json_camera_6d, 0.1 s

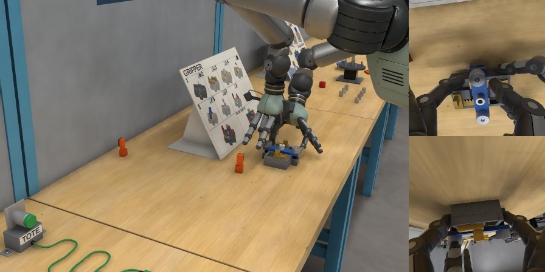R 260 33 1523, -27 91 -32, 91 13 -39, 69, tips 0 -44 145, 23 103 129, 0 43 147, -23 102 129. L 198 6 1480, -6 92 38, 60 -27 75, 34, tips 0 26 145, 23 -101 130, 0 -25 147, -23 -101 130. Base. Camera 619, 4 -93 -37
{"right": {"position": [0.260, 0.033, 1.523], "rotation": [0.309, 0.400, 0.863, 0.912, 0.132, -0.388], "gripper": 0.069, "thumb": [0.000, -0.044, 0.145], "index": [0.023, 0.103, 0.129], "middle": [0.000, 0.043, 0.147], "ring": [-0.023, 0.102, 0.129]}, "left": {"position": [0.198, 0.006, 1.480], "rotation": [-0.798, -0.269, 0.540, 0.600, -0.270, 0.753], "gripper": 0.034, "thumb": [0.000, 0.026, 0.145], "index": [0.023, -0.101, 0.130], "middle": [0.000, -0.025, 0.147], "ring": [-0.023, -0.101, 0.130]}, "base": [0.000, 0.000, 0.000]}

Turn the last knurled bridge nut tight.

{"right": {"position": [0.259, 0.033, 1.524], "rotation": [0.309, 0.400, 0.863, 0.912, 0.132, -0.388], "gripper": 0.054, "thumb": [0.000, -0.040, 0.145], "index": [0.023, 0.101, 0.131], "middle": [0.000, 0.027, 0.144], "ring": [-0.023, 0.099, 0.132]}, "left": {"position": [0.198, 0.013, 1.483], "rotation": [-0.798, -0.269, 0.540, 0.601, -0.271, 0.752], "gripper": 0.034, "thumb": [0.000, 0.026, 0.145], "index": [0.023, -0.103, 0.129], "middle": [0.000, -0.025, 0.147], "ring": [-0.023, -0.103, 0.129]}, "base": [0.000, 0.000, 0.000]}
